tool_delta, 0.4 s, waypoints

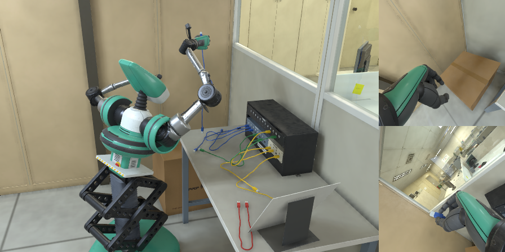R 71 363 2061, -7 0 100, 100 -3 7, 3, tips 16 33 124, 16 57 125, 6 45 63, -10 43 56, -22 42 51. L -223 814 2257, 22 98 -3, -10 0 -99, 14, tips 15 -27 124, 15 -68 126, 6 -43 74, -10 -40 66, -21 -39 59. Base. Camera 1776, 0 41 91, 100 0 0

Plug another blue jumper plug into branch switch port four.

R500500500500500500497t501512496i502489496m500500500r500500500l501499501 L500500500500500500501t500500500i500500500m500500500r500500500l500500500 B500500500
